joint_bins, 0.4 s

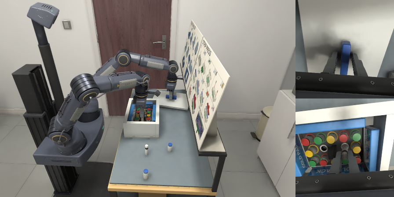R joints -10 35 30 87 -33 77 49, 453 -32 102, -1 1 -100, 0 -100 -1, 13. L joints -9 51 -22 52 -3 78 -16, 627 256 46, 0 0 -100, -21 -98 0, 33. Torso joints 432. Base. Camera 559 -954 774, -7 85 -52, 100 7 -2

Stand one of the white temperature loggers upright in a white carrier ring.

129 130 126 132 126 122 129 0 128 128 128 128 128 128 128 77 128 128 128 128
